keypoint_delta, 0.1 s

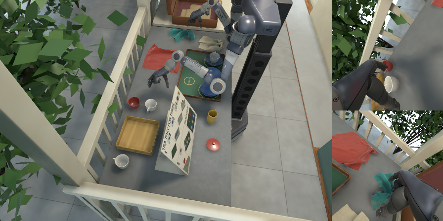R 223 1118 1607, 0 100 0, -99 0 17, 62, tips 15 -6 124, 15 99 125, 6 44 74, -10 40 66, -21 39 60. L -49 1146 997, -4 89 -46, 100 -1 -10, 96, tips 15 12 123, 24 -105 124, 7 -106 126, -10 -40 66, -22 -39 60. Base. Camera 1270, 0 82 57, 100 0 0

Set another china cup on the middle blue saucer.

R500500500496500501504499499i500499500m500500499r500500499l499500499 L468505469515499515514498483t500499500i500500500m500500500r500500500l500500499 B500500500
